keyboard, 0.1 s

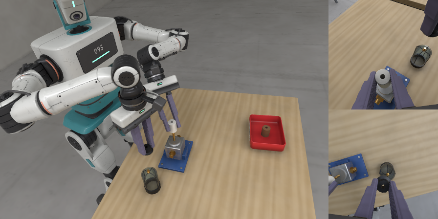R -120 510 458, 0 100 0, -69 0 -72, 25. L -42 553 580, 23 79 -57, -93 0 -38, 28. Base. Camera 713, -8 63 77, 99 13 0

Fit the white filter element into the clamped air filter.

R> x11 L> f2 x4
